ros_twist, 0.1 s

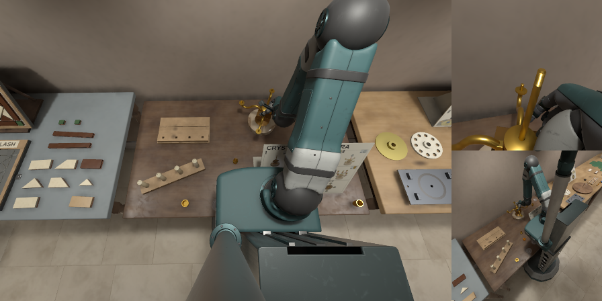R 500 -29 147, 31 36 -88, 77 -64 1, 46, tips 15 5 124, 15 89 126, 6 44 73. Base. Head 0 69. Camera -4 173 873, 36 0 -93, 0 -100 0

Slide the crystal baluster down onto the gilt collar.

twist: {linear: {x: 0.000, y: 0.000, z: 0.039}, angular: {x: 0.00, y: 0.00, z: 0.00}}
gripper: {position: 0.046}
thumb: {thumb_x: 0.000, thumb_y: 0.000, thumb_z: 0.000}
index: {index_x: 0.000, index_y: 0.000, index_z: 0.000}
middle: {middle_x: 0.000, middle_y: 0.000, middle_z: 0.000}
cmd_vel: {linear: {x: 0.000, y: 0.000}, angular: {z: 0.00}}
head: {pan: 0.00, tilt: 0.00}
